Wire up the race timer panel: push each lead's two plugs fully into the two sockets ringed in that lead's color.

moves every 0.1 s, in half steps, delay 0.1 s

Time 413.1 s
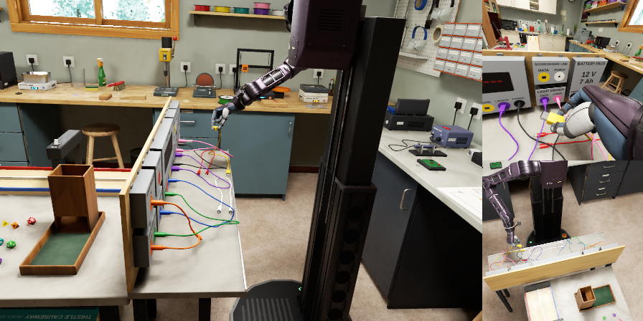C522 R481602594472583452414500551006t513526606i514551606m506538555r492535549l482535544e567533627

R499500507 B500503500
B500503500
R499498501
hold
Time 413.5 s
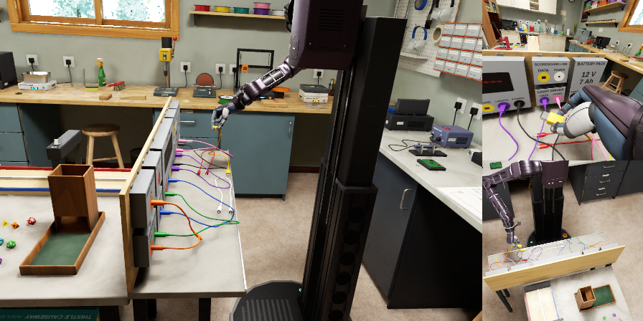C522 R481602594472583452414500551006t513526606i514551606m506538555r492535549l482535544e567532627

Rt500511497
hold
hold
R500500497
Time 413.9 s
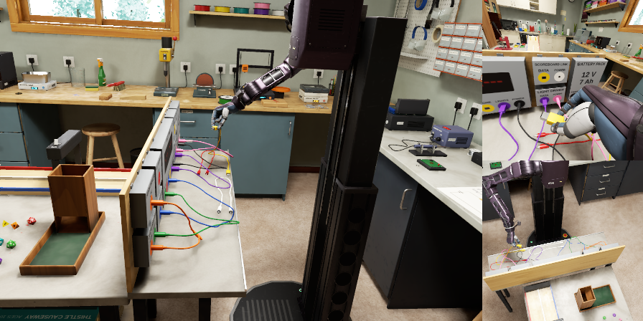C522 R481602594472583452414500551006t513526606i514551606m506538555r492535549l482535544e567532626

hold
hold
hold
hold
Re513514488
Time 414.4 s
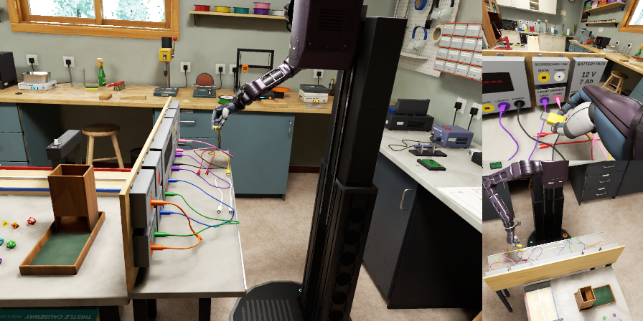C522 R481602594472583452414500551006t513526606i514551606m506538555r492535549l482535544e567532626

Re526524477
Re528530471
Re527528470
Re525530466
